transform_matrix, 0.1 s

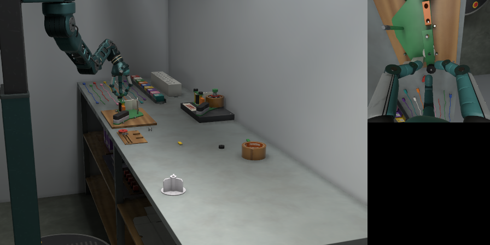R 401 418 913, 0 1 -100, -79 61 0, 31, tips 0 -24 152, 20 12 152, -20 12 152. Base. Camera -116 -2298 1526, 29 92 -27, 95 -30 0
matrix: -0.615 -0.789 0.003 0.401 -0.789 0.615 0.006 0.418 -0.006 0.001 -1.000 0.913; gripper: 0.031; thumb: 0.000 -0.024 0.152; index: 0.020 0.012 0.152; middle: -0.020 0.012 0.152
base: 0.000 0.000 0.000

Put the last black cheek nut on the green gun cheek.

matrix: -0.615 -0.789 0.001 0.422 -0.789 0.615 0.004 0.369 -0.003 0.002 -1.000 0.931; gripper: 0.034; thumb: 0.000 -0.025 0.152; index: 0.022 0.013 0.152; middle: -0.022 0.013 0.152
